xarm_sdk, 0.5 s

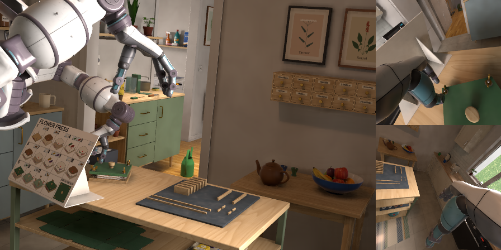R 393 -514 533, 1 -1 -100, 100 0 1, 119, tips 21 -14 152, 30 130 154, 6 130 155. L 415 342 99, 1 0 -100, 100 -7 1, 21, tips 21 -29 153, 22 -87 154, 9 -55 92. Base. Camera 69 -1783 687, 34 92 -18, 94 -33 8
right.set_servo_cartesian([393.0, -514.0, 532.5, 179.4, 0.5, 90.0])
right.set_gripper_position(850)
right.move_thumb(21.3, -13.6, 151.9)
right.move_index(29.9, 129.6, 153.6)
right.move_middle(5.8, 130.3, 154.5)
left.set_servo_cartesian([414.8, 342.3, 99.4, 179.6, 0.2, 86.1])
left.set_gripper_position(150)
left.move_thumb(21.4, -29.4, 153.0)
left.move_index(22.3, -86.9, 154.4)
left.move_middle(8.8, -54.6, 91.9)
base.move(0.0, 0.0, 0.0)

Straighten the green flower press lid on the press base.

right.set_servo_cartesian([392.6, -514.1, 532.3, 179.5, 0.5, 90.0])
right.move_thumb(21.2, -13.5, 151.9)
right.move_index(30.0, 129.5, 153.6)
right.move_middle(5.7, 130.2, 154.5)
left.set_servo_cartesian([436.5, 354.1, 106.8, 180.1, 0.0, 104.1])
left.set_gripper_position(148)
left.move_thumb(20.8, -28.7, 153.0)
left.move_index(22.0, -86.5, 154.3)
left.move_middle(8.8, -54.7, 92.5)
base.move(-0.1, 0.1, 0.0)
